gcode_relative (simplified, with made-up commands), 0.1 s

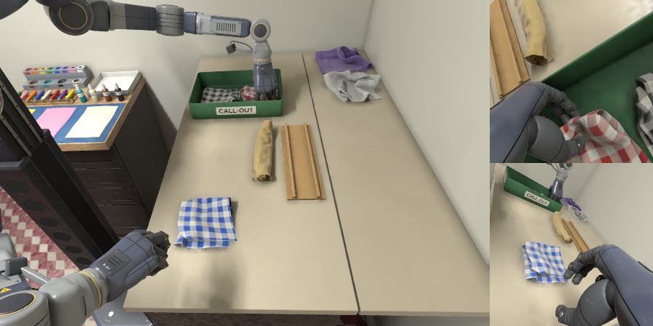R 377 -359 123, 11 34 -93, 52 78 35, 38, tips 15 20 124, 24 73 126, 7 73 125, -10 40 66, -21 39 60. L 578 333 35, -5 37 -93, -12 92 37, 23, tips 15 -28 124, 24 -66 125, 6 -66 125, -10 -41 65, -22 -39 60. Base. Camera 602 -631 641, -8 71 -70, 100 4 -7

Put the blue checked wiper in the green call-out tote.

T1 G91 G1 X0.0 Y0.0 Z0.0 A0.0 B0.0 C0.0 S38.1
T2 G91 G1 X-0.3 Y-0.5 Z1.3 A-0.5 B-0.1 C0.0 S22.2
